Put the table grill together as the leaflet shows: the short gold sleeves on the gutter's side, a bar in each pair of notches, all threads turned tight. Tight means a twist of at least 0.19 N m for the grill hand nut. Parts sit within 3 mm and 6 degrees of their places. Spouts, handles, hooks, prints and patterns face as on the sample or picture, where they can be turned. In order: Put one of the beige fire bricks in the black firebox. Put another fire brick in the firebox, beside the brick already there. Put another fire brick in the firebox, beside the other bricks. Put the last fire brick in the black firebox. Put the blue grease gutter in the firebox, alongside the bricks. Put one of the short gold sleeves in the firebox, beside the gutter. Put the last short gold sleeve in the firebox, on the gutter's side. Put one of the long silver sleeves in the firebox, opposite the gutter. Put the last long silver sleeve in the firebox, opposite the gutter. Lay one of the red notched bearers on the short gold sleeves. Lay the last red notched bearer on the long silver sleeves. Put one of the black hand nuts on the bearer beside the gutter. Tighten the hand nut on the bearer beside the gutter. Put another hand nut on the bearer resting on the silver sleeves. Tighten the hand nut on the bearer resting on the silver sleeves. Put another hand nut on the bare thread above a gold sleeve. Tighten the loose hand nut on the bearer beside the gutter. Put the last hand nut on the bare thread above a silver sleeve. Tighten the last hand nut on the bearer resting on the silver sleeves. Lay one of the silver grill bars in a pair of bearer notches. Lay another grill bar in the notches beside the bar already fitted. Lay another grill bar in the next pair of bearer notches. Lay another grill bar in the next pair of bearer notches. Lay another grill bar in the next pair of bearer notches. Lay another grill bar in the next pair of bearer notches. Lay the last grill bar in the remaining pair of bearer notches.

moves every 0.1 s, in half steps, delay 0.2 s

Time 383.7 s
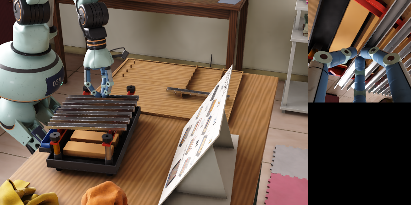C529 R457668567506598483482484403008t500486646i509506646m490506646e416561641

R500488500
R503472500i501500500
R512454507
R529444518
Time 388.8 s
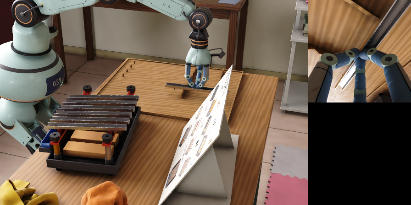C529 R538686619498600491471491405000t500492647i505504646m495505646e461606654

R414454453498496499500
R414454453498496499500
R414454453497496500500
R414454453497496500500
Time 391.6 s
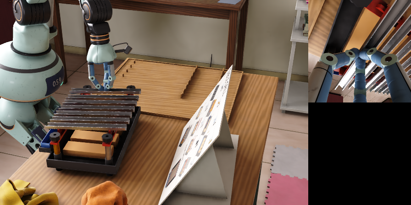C529 R458668576505599484480486403000t500492647i505504646m495505646e415558646

hold
hold
hold
Rt500517490i481488486m518488486
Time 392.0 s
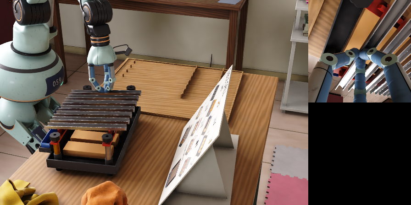C529 R458669576505599484480486403000t500492647i505504646m495505646e416559646

Rt500507496i492495495m508495495
Rt500499500i501500500m499500500
Rt500497500i502501500m498501500
Rt500496500i504502500m496502500
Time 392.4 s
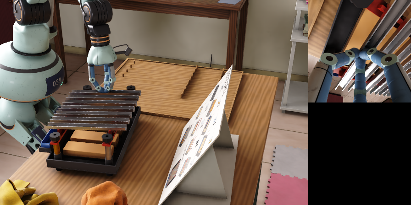C529 R458669576505599484480486403000t500491647i506504646m495505646e416559646

Rt500496499m496502500
Ri504501500m496501500
hold
hold
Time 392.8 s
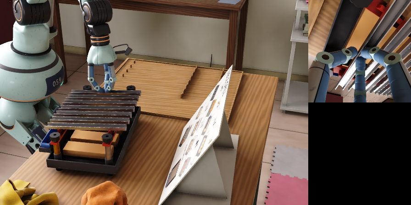C529 R458668576505599484480486403009t500486647i510507646m490507646e415559646

hold
R500498500t500501500m499500500
R500486500
R500474500
R500468500
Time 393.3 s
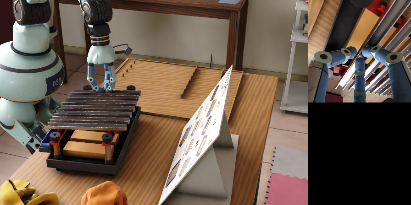C529 R458668576505599484480486403012t500486646i512507646m488507646e415559646

R500470500
R500480500
R500492500
hold
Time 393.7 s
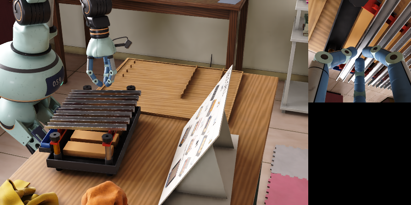C529 R458661576506599484480486403011t500486646i512507646m488507646e414557648

hold
R508490512502500501500
R520480526
R536468547504500501500
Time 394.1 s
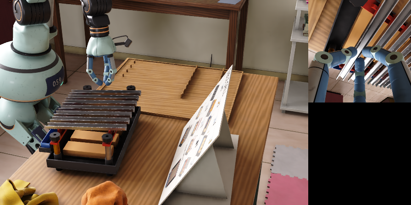C529 R459661576505599485480486403011t500486646i512507646m488507646e414556648

R551462564509500502500
R559460573510500503500
R559460579510500503500
R561458580510500503500
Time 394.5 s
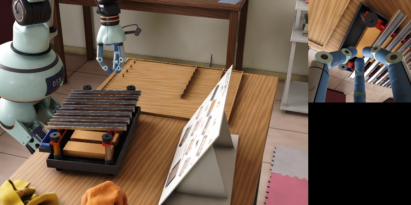C529 R466655585504599488481489403011t500486646i512507646m488507646e414555653

R563460582510500503500
R561462578509502502500
R557468572509502502500
R541492554507500501500
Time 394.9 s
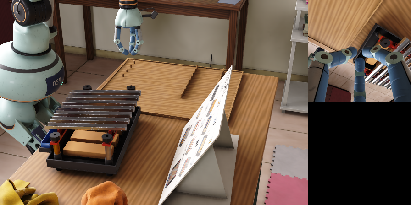C529 R480645605501600495481495402011t500486646i512507646m488507646e416553659

R523514529506500499500
R511514512
R503506503
hold
